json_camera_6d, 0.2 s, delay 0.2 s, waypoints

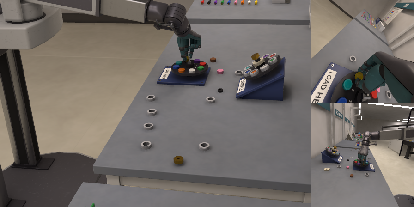R 125 -188 2046, 7 89 45, 47 -42 77, 18, tips 15 29 122, 23 62 123, 6 62 123, -8 30 72, -18 31 64. Base. Camera 831, -7 -89 -45
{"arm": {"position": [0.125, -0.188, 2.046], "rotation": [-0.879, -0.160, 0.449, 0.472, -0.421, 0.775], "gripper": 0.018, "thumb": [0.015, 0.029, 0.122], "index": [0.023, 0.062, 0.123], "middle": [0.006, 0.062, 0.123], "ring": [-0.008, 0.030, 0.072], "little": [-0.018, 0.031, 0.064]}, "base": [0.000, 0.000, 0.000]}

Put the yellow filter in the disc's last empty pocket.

{"arm": {"position": [0.126, -0.180, 2.050], "rotation": [-0.879, -0.160, 0.449, 0.472, -0.421, 0.775], "gripper": 0.003, "thumb": [0.016, 0.036, 0.120], "index": [0.023, 0.061, 0.123], "middle": [0.006, 0.058, 0.122], "ring": [-0.008, 0.030, 0.072], "little": [-0.017, 0.031, 0.065]}, "base": [0.000, 0.000, 0.000]}
